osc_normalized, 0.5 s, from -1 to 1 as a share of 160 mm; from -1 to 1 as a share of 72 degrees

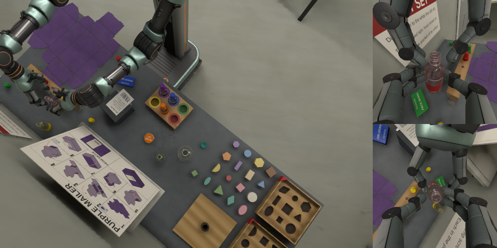R 690 19 258, 11 41 -91, 74 58 35, 33, tips 0 -25 145, 12 25 146, -12 25 146. L 692 39 220, 51 -69 -52, -86 -45 -25, 30, tips 0 23 144, 12 -25 146, -12 -24 146. Base. Camera 564 644 1303, -13 -10 -99, -62 78 0

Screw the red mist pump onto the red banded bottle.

[-0.007, -0.022, 0.054, 0.000, 0.000, 0.000, 0.46, 0.000, 0.000, 0.000, 0.000, 0.000, 0.000, 0.000, 0.000, 0.000, 0.000, 0.000, 0.000, 0.000, 0.000, 0.000, 0.76, 0.000, 0.000, 0.000, 0.000, 0.000, 0.000, 0.000, 0.000, 0.000, 0.000, 0.000, 0.000]
